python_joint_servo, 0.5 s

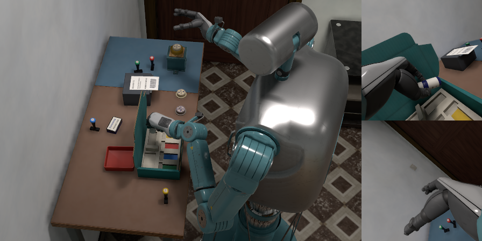R joints 4 23 3 138 -12 -56 129, 504 -322 1175, 93 37 5, 37 -92 -14, 96, tips 15 -12 123, 21 106 124, 4 106 125. L joints 14 12 -49 118 -29 -66 62, 453 13 947, 45 -25 -86, -89 -8 -45, 13, tips 15 -25 124, 15 -61 125, 7 -45 63. Torso joints 369. Base. Camera -39 905 2213, 25 -58 -77, -92 -39 0
right.servo_j([0.068, 0.401, 0.049, 2.406, -0.215, -0.976, 2.250])
right.gripper.move(0.096)
right.move_thumb(0.015, -0.012, 0.123)
right.move_index(0.021, 0.106, 0.124)
right.move_middle(0.004, 0.106, 0.125)
left.servo_j([0.242, 0.210, -0.859, 2.055, -0.512, -1.145, 1.088])
left.gripper.move(0.013)
left.move_thumb(0.015, -0.025, 0.124)
left.move_index(0.015, -0.061, 0.125)
left.move_middle(0.007, -0.045, 0.063)
torso.move(0.369)
base.move(0.000, 0.000, 0.000)

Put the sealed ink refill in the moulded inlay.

right.servo_j([0.067, 0.401, 0.049, 2.406, -0.215, -0.975, 2.250])
left.servo_j([0.182, 0.180, -0.847, 1.968, -0.655, -1.079, 1.205])
left.gripper.move(0.000)
left.move_thumb(0.016, -0.039, 0.121)
left.move_index(0.017, -0.048, 0.121)
left.move_middle(0.006, -0.045, 0.063)
